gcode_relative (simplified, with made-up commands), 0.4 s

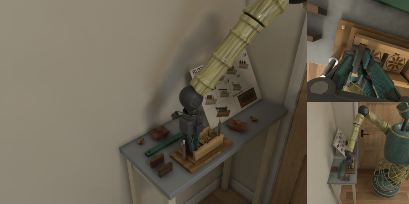R 698 52 74, -1 -2 -100, -27 -96 2, 11. Camera 301 778 805, 53 -66 -53, -80 -59 -6

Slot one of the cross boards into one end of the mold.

G91 G1 X0.0 Y-0.2 Z-6.9 A0.0 B0.0 C0.0 S0.0
